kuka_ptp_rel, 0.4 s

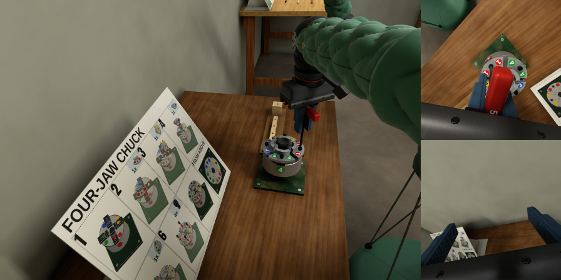R joints 56 76 3 131 -102 82 58, 552 -456 1308, 94 16 -29, 4 -93 -37, 110. L joints 124 27 -103 124 117 -77 19, 530 -38 993, 0 0 -100, 94 33 0, 15. Torso joints 480. Camera 711 543 1416, 6 -79 -61, -100 -2 -8

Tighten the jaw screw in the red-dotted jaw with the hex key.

L: PTP_REL {A1 -6.18, A2 0.87, A3 6.37, A4 0.10, A5 -3.31, A6 -5.47, A7 -47.67}
L: GRIP(0.3)
